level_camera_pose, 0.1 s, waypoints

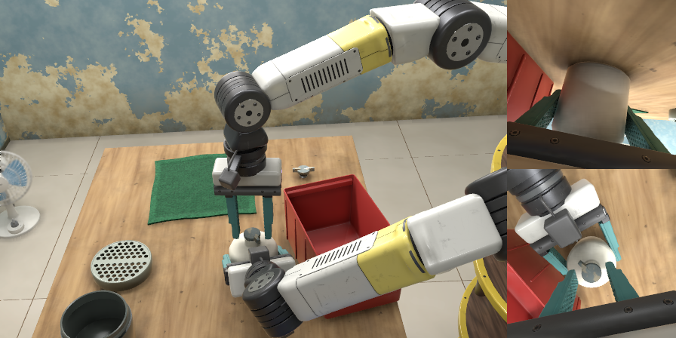R -43 673 754, 0 100 0, -100 0 8, 46. L -46 752 764, -15 50 86, -98 0 -18, 89. Camera 797, -4 58 81, 100 6 0
R489668438500600500400500508046 L489688441485550586402500482089

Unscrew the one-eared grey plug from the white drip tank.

R489668438500600500400500509006 L488688441485550585402500482083
